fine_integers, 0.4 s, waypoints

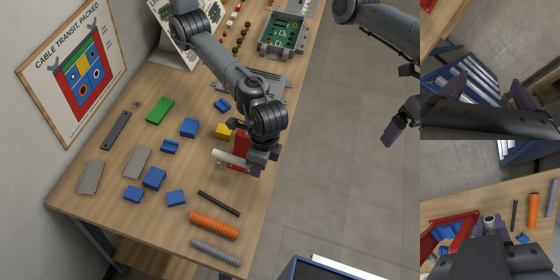R 524 -123 130, 1 -1 -100, 79 -62 1, 24. L 610 197 276, 0 0 -100, 0 100 0, 94. Base. Camera 925 -366 894, -56 15 -81, 27 96 0
52356,-12338,12951,28160,13735,51,2373,61035,19673,27625,0,-31408,12,9400,0,0,0

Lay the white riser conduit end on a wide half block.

45850,-8371,19820,28062,14625,883,1951,61049,19681,27634,2,-31417,0,9400,-3,-2,1
